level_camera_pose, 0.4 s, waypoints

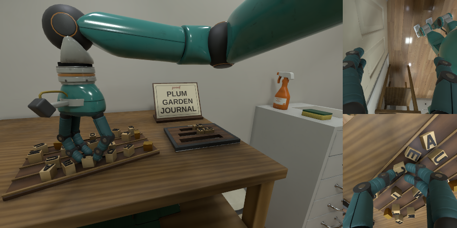R -172 166 277, -1 100 0, -98 -1 19, 16, tips 0 -16 145, 12 18 147, -12 16 146. L -301 -75 -274, -1 100 0, 96 1 27, 126, tips 0 75 145, 12 -74 147, -12 -74 147. Base. Head -46 16. Camera 200, 0 27 96, 100 0 0
R457541319499600500402499519016t500500500i500500500m500500500 L425481182499600500596501527126t500500500i500500500m500500500 B500500500 E500500

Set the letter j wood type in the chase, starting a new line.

R459534320499600501401498515001t500504499i500494498m500499500
